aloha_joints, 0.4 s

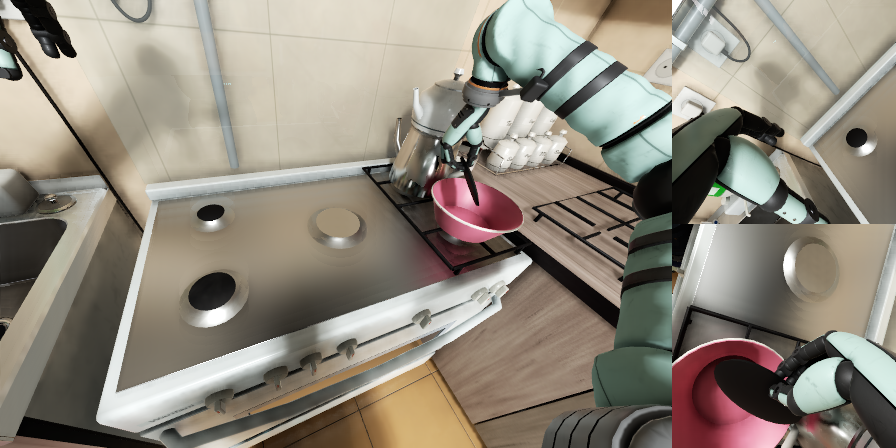R joints 105 89 -66 82 148 -138 11, 515 -463 201, -25 -61 -75, 45 61 -65, 0, tips 13 40 102, 18 53 104, 3 54 104. L joints 132 58 -66 86 131 -123 100, 561 114 346, 0 1 -100, -100 0 0, 81, tips 13 10 103, 18 -89 104, 3 -90 105. Torso joints 157. Camera 226 -37 401, 66 -33 -68, -37 -92 10
[2.308, 1.014, -1.149, 1.495, 2.285, -2.153, 1.743, 1.00, 0.013, 0.010, 0.103, 0.018, -0.089, 0.104, 0.003, -0.090, 0.105, 1.840, 1.556, -1.157, 1.434, 2.589, -2.413, 0.195, 0.01, 0.013, 0.040, 0.102, 0.018, 0.053, 0.104, 0.003, 0.054, 0.104, 0.157]

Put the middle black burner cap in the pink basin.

[2.306, 1.015, -1.148, 1.495, 2.284, -2.152, 1.741, 1.00, 0.013, 0.010, 0.103, 0.018, -0.089, 0.104, 0.003, -0.090, 0.105, 1.796, 1.630, -1.133, 1.400, 2.560, -2.396, 0.129, 0.00, 0.019, 0.067, 0.084, 0.017, 0.029, 0.093, 0.004, 0.044, 0.100, 0.158]
